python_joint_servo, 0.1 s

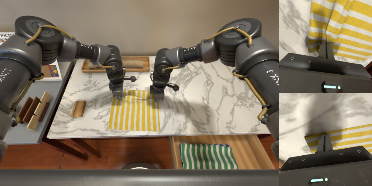R joints 91 7 -125 85 -55 3 79, 527 -98 838, 0 0 -100, -100 0 0, 2. L joints 92 7 -126 82 -54 6 76, 547 115 842, 0 0 -100, -100 -1 0, 2. Torso joints 782. Base. Head 0 54. Camera 123 0 1467, 58 0 -81, 0 -100 0
right.servo_j([1.583, 0.116, -2.179, 1.485, -0.964, 0.061, 1.382])
right.gripper.move(0.002)
left.servo_j([1.598, 0.128, -2.207, 1.431, -0.948, 0.104, 1.335])
left.gripper.move(0.002)
torso.move(0.782)
base.move(0.000, 0.000, 0.000)
head.move(0.001, 0.950)

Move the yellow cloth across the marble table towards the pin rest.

right.servo_j([1.576, 0.114, -2.181, 1.476, -0.961, 0.060, 1.377])
right.gripper.move(0.000)
left.servo_j([1.595, 0.126, -2.208, 1.426, -0.947, 0.104, 1.332])
left.gripper.move(0.000)
head.move(0.004, 0.950)
